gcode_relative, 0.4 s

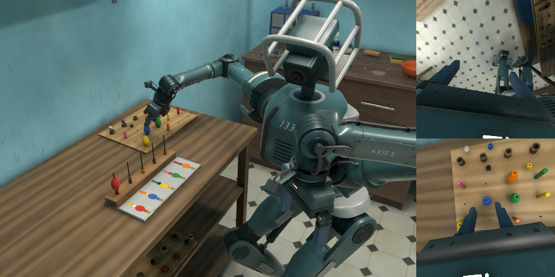R 410 -506 81, 35 -36 -87, -72 -70 0, 42. L 270 379 281, 0 0 -100, 0 -100 0, 110. Base. Camera 611 828 822, -27 -80 -53, -94 33 -2

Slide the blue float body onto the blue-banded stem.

T1 G91 G1 X-0.3 Y-0.5 Z-0.9
